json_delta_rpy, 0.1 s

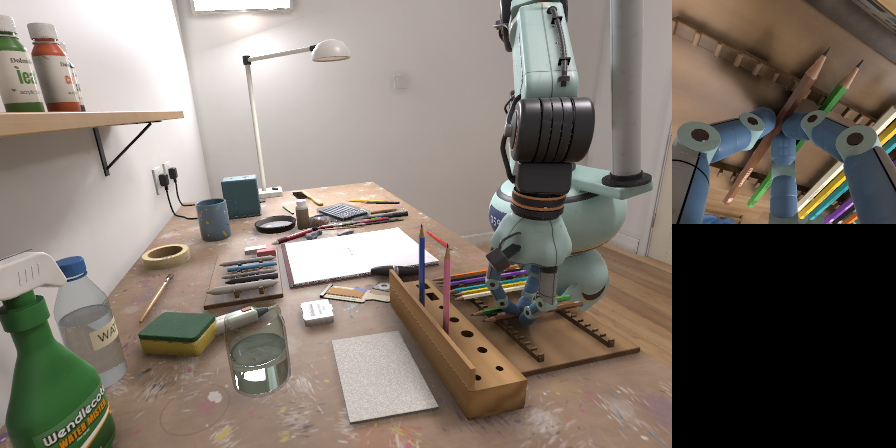R 339 484 31, -1 -10 -99, -1 -99 10, 4, tips 0 -15 148, 7 3 146, -6 3 146. Base. Camera 669 903 328, -16 -94 -30, -98 19 -7

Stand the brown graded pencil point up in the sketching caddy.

{"arm": {"position": {"x": 2.8, "y": -2.1, "z": 11.5}, "rotation": {"roll": 3.9, "pitch": 0.0, "yaw": 0.0}, "grip": 0.00}}
